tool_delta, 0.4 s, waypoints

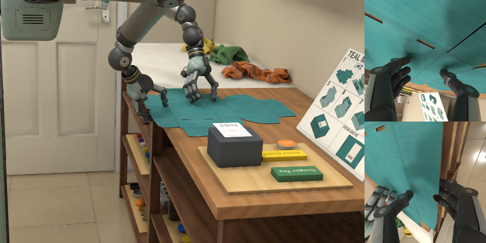R -60 604 1929, 51 80 33, -80 58 -17, 50, tips 0 -35 145, 23 33 146, 0 33 146, -23 33 146. L 108 580 2027, 21 83 -52, 82 14 55, 62, tips 0 41 145, 23 -39 147, 0 -39 147, -23 -39 147. Base. Camera 1489, 2 32 95, 100 -5 0

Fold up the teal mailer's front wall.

R497482483500500501496t500505499i500498500m500498500r500498500 L499499513500500500499t500500500i500500500m500500500r500500500 B501500500
